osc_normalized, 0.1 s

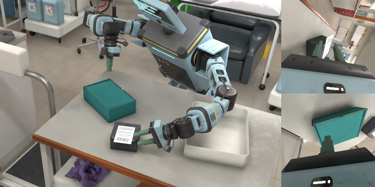R 513 -72 163, 23 21 -95, 9 97 23, 0. L 728 376 97, 56 -71 -43, 26 -34 90, 36. Base. Camera 1585 1212 1114, -60 -58 -55, -72 69 5

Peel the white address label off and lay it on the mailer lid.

[0.000, 0.000, 0.000, 0.000, 0.000, 0.000, 1.00, 0.034, -0.039, -0.025, -0.004, 0.002, -0.002, 0.40, 0.000, 0.000, 0.000]
